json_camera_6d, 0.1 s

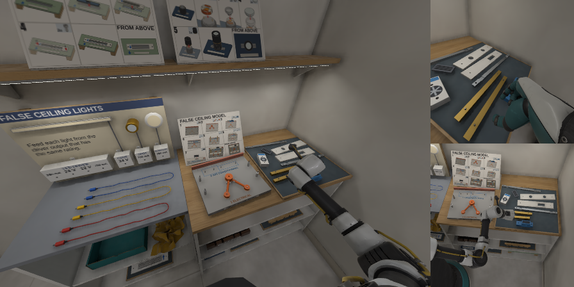R 420 153 756, -17 56 81, 88 -28 38, 23, tips 15 20 125, 15 73 125, 6 44 74, -10 41 66, -21 39 59. Base. Camera 1469, 1 -81 -59
{"arm": {"position": [0.420, 0.153, 0.756], "rotation": [-0.437, -0.779, 0.451, 0.883, -0.275, 0.381], "gripper": 0.023, "thumb": [0.015, 0.020, 0.125], "index": [0.015, 0.073, 0.125], "middle": [0.006, 0.044, 0.074], "ring": [-0.010, 0.041, 0.066], "little": [-0.021, 0.039, 0.059]}, "base": [0.000, 0.000, 0.000]}

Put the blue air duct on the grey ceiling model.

{"arm": {"position": [0.478, 0.145, 0.761], "rotation": [-0.355, -0.847, 0.396, 0.917, -0.233, 0.323], "gripper": 0.023, "thumb": [0.015, 0.020, 0.125], "index": [0.015, 0.074, 0.125], "middle": [0.006, 0.044, 0.074], "ring": [-0.010, 0.041, 0.066], "little": [-0.021, 0.039, 0.060]}, "base": [0.000, 0.000, 0.000]}
